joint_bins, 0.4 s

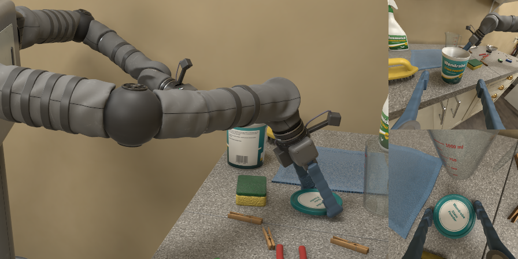R joints 85 26 -92 65 -127 70 -166, 771 -172 25, 46 8 -89, 18 -98 0, 109. L joints 77 67 -101 114 -128 -3 -155, 581 161 86, 60 -74 -29, -78 -63 0, 124. Camera 400 -1272 575, 8 94 -33, 100 -9 1

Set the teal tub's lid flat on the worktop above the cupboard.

127 128 128 127 128 127 128 255 128 128 128 128 128 128 128 255
